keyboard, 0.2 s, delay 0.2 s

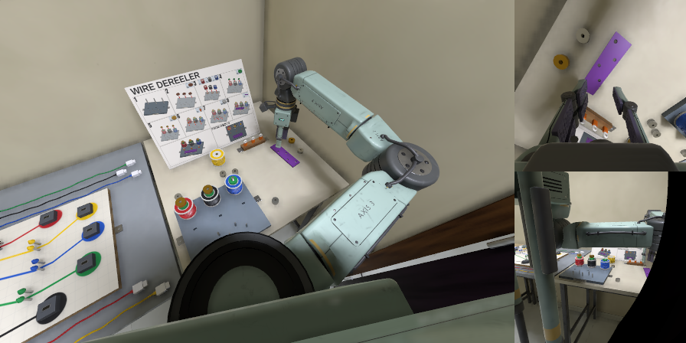R 90 480 510, -1 100 -1, -30 -1 -95, 43. Base. Head -10 54. Camera 1339, 0 81 59, 100 0 0

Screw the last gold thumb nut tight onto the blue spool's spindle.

> d21 f10 w19 q11
